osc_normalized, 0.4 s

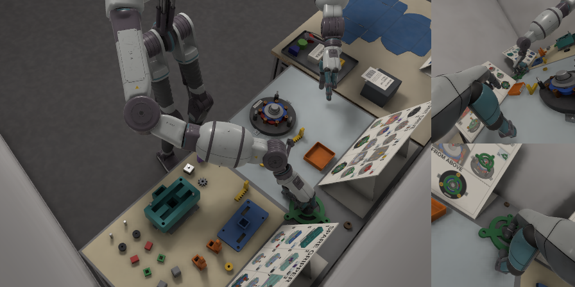R 853 -127 849, 2 1 -100, 99 14 2, 18, tips 24 31 134, 25 84 135, 8 55 79. L 620 259 967, 37 -34 -87, -64 58 -50, 73, tips 21 6 153, 21 -122 154, 9 -54 93. Base. Camera 1150 -829 2249, -40 38 -83, 66 75 3

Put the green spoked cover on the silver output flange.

[-0.012, 0.004, 0.259, 0.000, 0.000, 0.000, 0.96, 0.000, 0.000, 0.000, 0.000, 0.000, 0.000, 0.000, 0.000, 0.000, 0.000, 0.000, 0.000, 0.000, 0.000, 0.000, -0.24, 0.000, 0.000, 0.000, 0.000, 0.000, 0.000, 0.000, 0.000, 0.000, 0.002, 0.000, 0.000]
